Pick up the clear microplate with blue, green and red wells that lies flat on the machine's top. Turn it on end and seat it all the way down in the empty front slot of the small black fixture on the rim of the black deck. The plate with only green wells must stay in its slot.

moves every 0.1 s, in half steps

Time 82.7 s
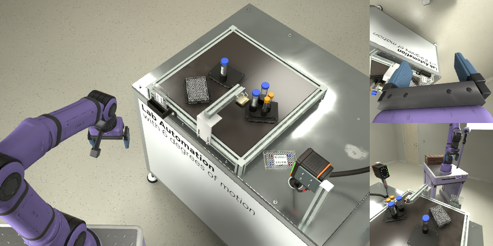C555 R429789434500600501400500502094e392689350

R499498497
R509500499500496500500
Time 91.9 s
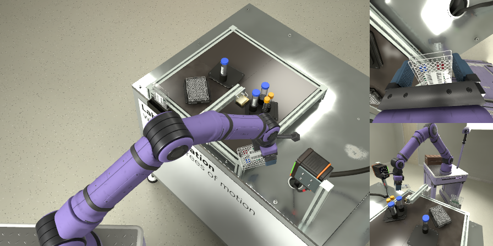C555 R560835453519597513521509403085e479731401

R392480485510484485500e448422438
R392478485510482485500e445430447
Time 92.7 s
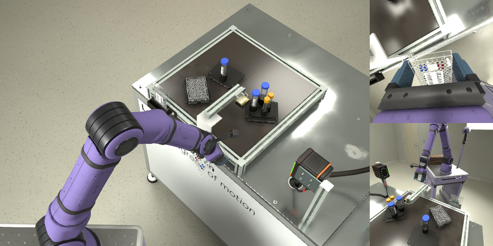C555 R515827450539586535548514413085e449703388

R425484519509490482500
R438486524510492485500
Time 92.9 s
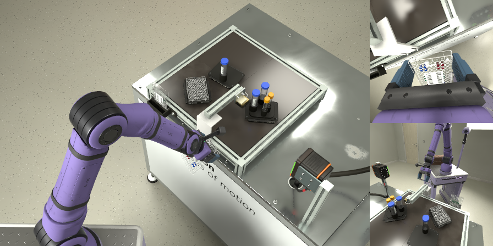C555 R507826453543582539551514415085e440701393

R444488524508492484500
R446488529508494484500e440494540
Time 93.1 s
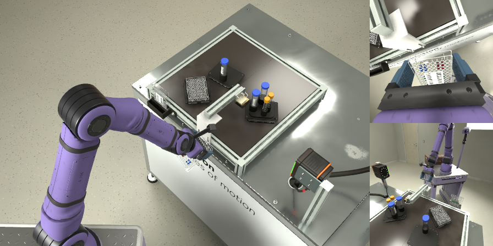C555 R501825456547577543555513417085e433699398

R448488536511494483500
R450488541511494481500
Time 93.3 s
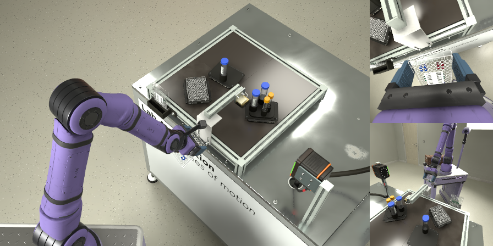C555 R496824460551572547557512419085e427699402

R447488551512494479500
R443486566514494475500
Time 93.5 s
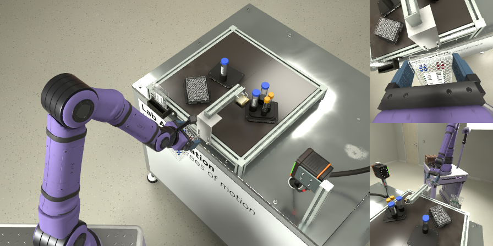C555 R490822466555566551560511421085e421699407

R438486579515494471500
R437486588518494468500e448522566
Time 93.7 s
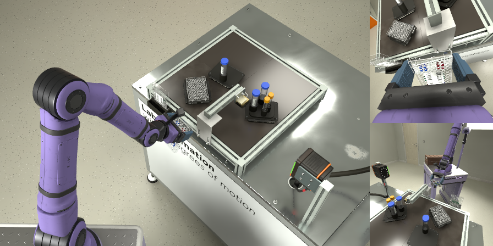C555 R485821473559559555562509422085e415701414

R438486592518494468500e451528567
R440484591518494468500e442534570
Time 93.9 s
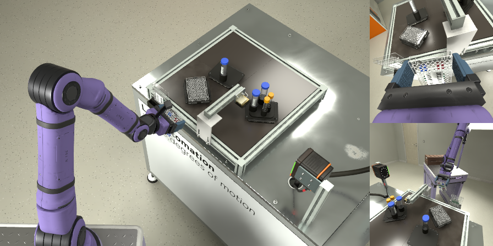C555 R477820486566545561566506425085e409704421

R439484588518494468500e429542576
R439488588520494469500e421552579
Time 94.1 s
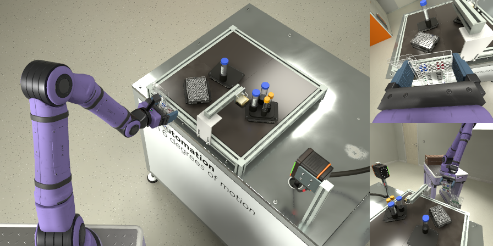C555 R470818496569532565568503427085e402708429

R444492586520496469500e417562580
R457498574521498474500e413570578
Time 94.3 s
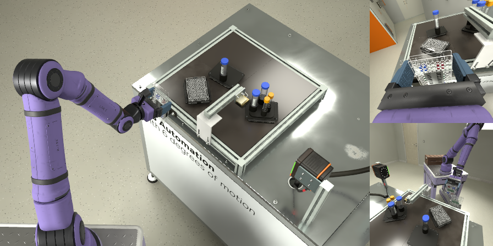C555 R466818503571523567569502427085e393715437

R466502562519500477500e409576571
R474504546517500483500e421570556
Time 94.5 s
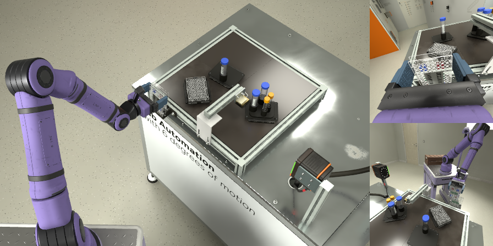C555 R462818511572509569569501428085e383723445

R481502533513500488500e438558541
R487500523508500490500e453546529
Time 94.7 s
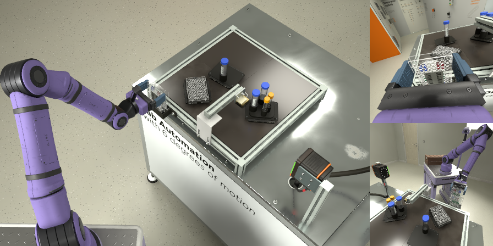C555 R460819515572503569569501428085e376729450

R491500514505500493500e465534519
R495500507503500497500e474524512
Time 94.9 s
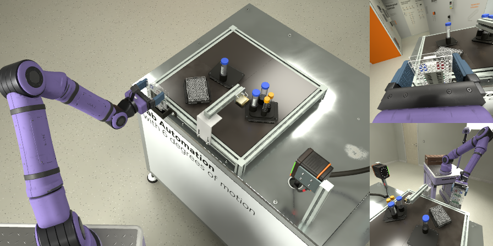C555 R459819516572501569569501428085e372733452

R499500502503500499500e480518507
R498498499
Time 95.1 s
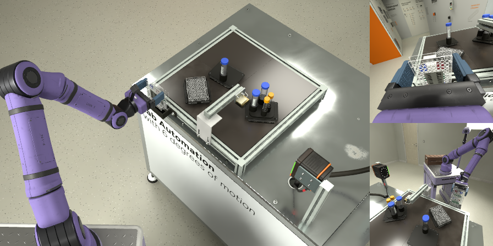C555 R459819517572500569569501428085e370735452

hold
hold
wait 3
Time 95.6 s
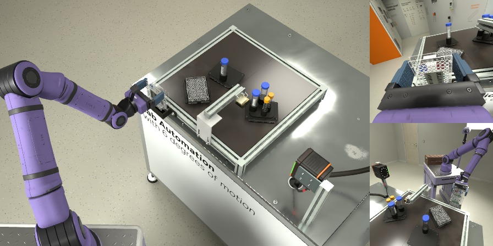C555 R459819517572500569569501428085e369735452

R503500497
hold
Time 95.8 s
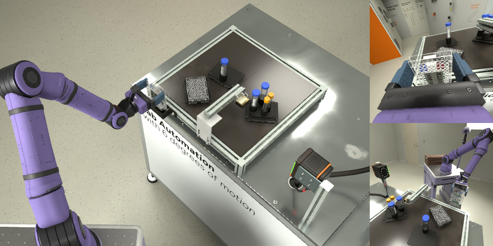C555 R459820516572500569569501428085e370735453

hold
hold
R499502497501500498500e489512507
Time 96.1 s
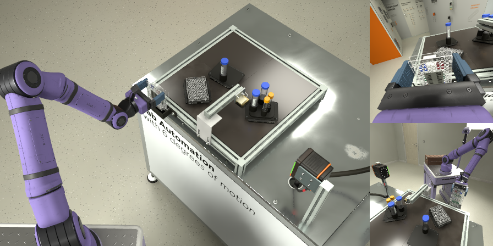C555 R459820516572500569569501428085e370735453

R498508499e479524511
R497510501499500497500e476528512
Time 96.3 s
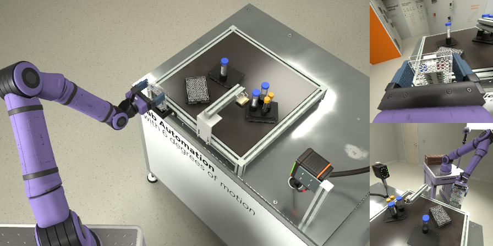C555 R459821516572499569569501428085e367737454

R498508499e478524509
hold
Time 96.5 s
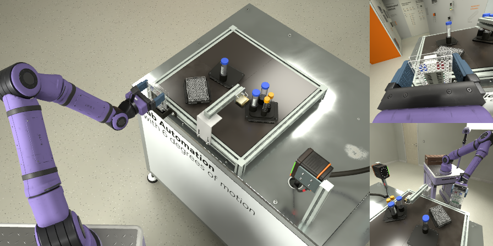C555 R459822517572499569569500428085e365740455

hold
hold
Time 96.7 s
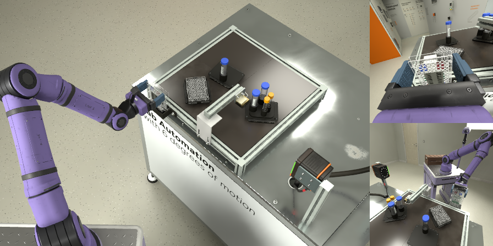C555 R459822517572499569569500428085e365740455

hold
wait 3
R498500499e489510502
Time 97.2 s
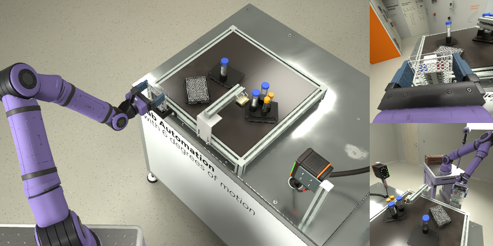C555 R459822517572499569569500428085e365740455

R496502499e479518505
R496504499e478522507
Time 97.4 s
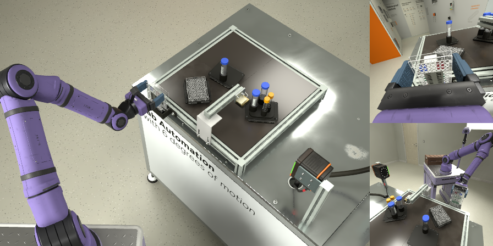C555 R459823517572499569569500428085e362742456

R499506497e482522508
R501504498
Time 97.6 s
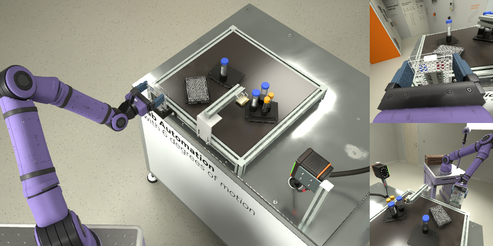C555 R459824517572499569569500428085e360744456

hold
hold
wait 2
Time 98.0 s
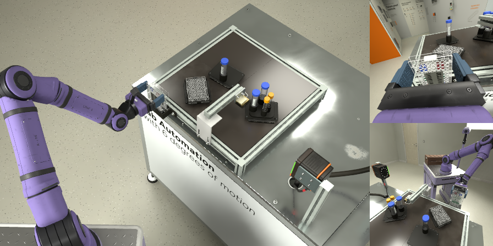C555 R459824517572499569569500428085e360745457

R499506497e489518507
R499516497e481532512
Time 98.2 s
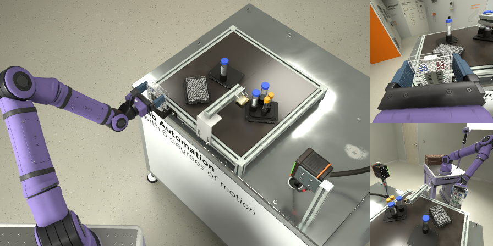C555 R459825517572499570570500428085e359746457

R498522499e480538514
R501522498e482538515
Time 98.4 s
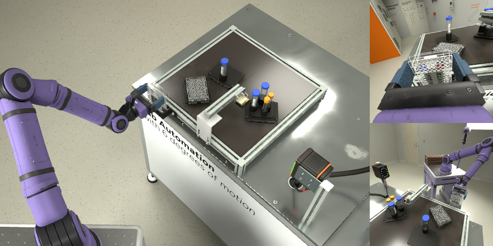C555 R459828517572499569569500428085e357750459

R501518498e489528511
R499512497e497516507
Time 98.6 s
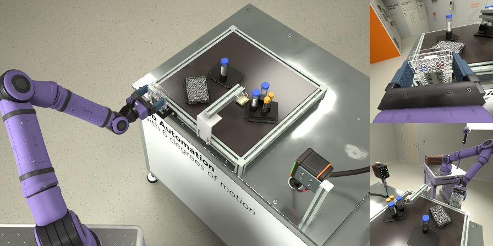C555 R459830517572499569569500428085e356753460

R499506497500502500500e499508504
hold
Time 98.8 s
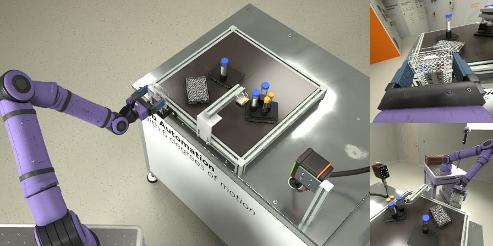C555 R459830517572499569569500428085e356754460

hold
R501500498500500500510
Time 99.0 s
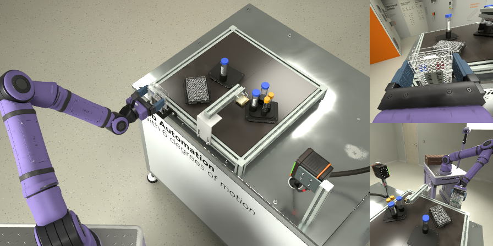C555 R459830517573499569569500427085e356754460

hold
hold
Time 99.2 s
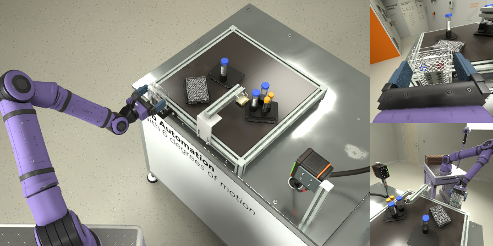C555 R459831517572499569569500428094e356754460

R499496497
hold
hold
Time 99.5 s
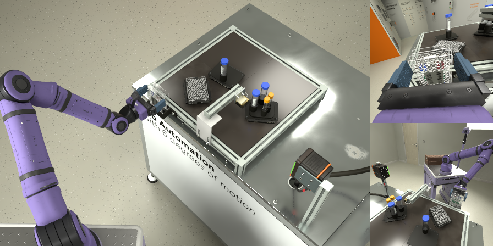C555 R459830517572499569569500427094e356754460

hold
R492498488
R479496477
